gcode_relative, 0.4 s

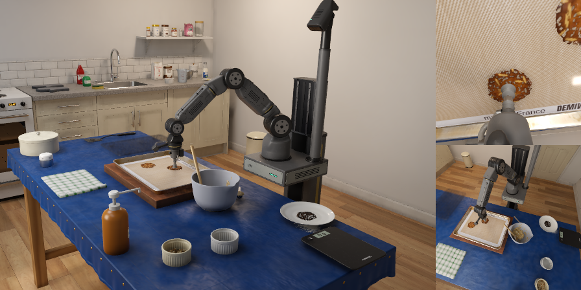R 560 -155 892, 0 0 -100, 0 -100 0, 0. Base. Camera 1516 1404 1538, -59 -76 -28, -79 61 2

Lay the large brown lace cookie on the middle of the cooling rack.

G91 G1 X-14.5 Y-40.7 Z43.9
